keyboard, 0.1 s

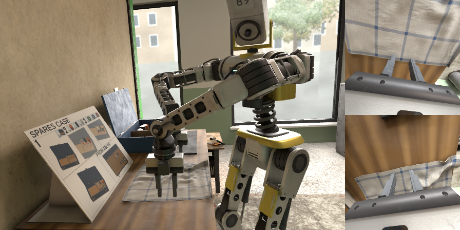R -13 380 942, 0 100 0, 99 0 -10, 36. L -40 379 683, 0 100 0, 99 0 -10, 36. Base. Camera 403, -1 19 98, 100 6 0

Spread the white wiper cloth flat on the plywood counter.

R> f4 s1 L> f3
